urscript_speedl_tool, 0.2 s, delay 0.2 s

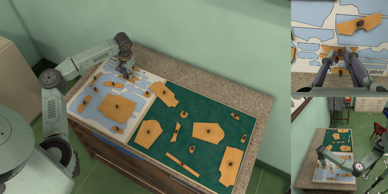R -118 1004 807, 0 100 0, -90 0 44, 28. Base. Camera 1042, -1 84 55, 100 2 0

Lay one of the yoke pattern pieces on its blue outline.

speedl(in_tool([0.026, 0.015, -0.077, 0.00, 0.00, 0.00]), a=5)
rq_move(196)
set_base([0.000, 0.000, 0.00])
